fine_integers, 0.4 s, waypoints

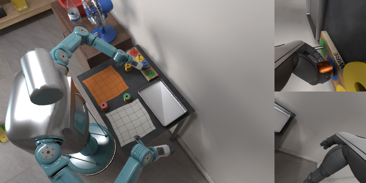R 543 -256 211, 0 0 -100, 99 10 0, 96, tips 15 -12 123, 21 106 124, 4 106 125. L 550 411 48, 57 45 -69, -64 77 -3, 34, tips 16 -22 124, 22 -69 125, 4 -72 125. Base. Camera 419 -421 1250, 4 46 -89, 99 -12 -2
54257,-25616,21097,21044,23308,-15,9600,1503,-1202,12307,2121,10563,12425,404,10632,12533,55008,41115,4809,-8181,21999,3137,3359,1609,-2224,12428,2175,-6919,12499,385,-7245,12527,0,0,0

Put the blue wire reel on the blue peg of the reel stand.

54240,-25627,21103,21044,23308,-11,9600,1500,-1198,12309,2123,10560,12426,403,10630,12534,55042,41074,4555,-8175,21993,3134,1965,1609,-4723,11728,2045,-5539,12103,485,-6245,12227,-2,-4,1
